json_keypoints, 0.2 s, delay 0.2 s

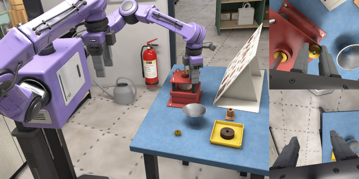R 340 -152 368, 0 0 -100, 0 100 0, 66. L 600 202 138, -1 0 -100, 35 -94 0, 24. Base. Camera 634 -855 710, -24 83 -50, 97 22 -11
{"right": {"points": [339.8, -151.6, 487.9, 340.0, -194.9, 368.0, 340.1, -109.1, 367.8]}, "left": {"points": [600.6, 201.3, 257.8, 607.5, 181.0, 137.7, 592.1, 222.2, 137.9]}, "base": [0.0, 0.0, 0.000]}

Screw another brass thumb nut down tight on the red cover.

{"right": {"points": [339.5, -152.0, 487.9, 339.9, -195.1, 368.0, 339.9, -109.4, 367.8]}, "left": {"points": [599.9, 201.0, 258.6, 625.5, 190.7, 138.5, 573.1, 210.4, 138.8]}}
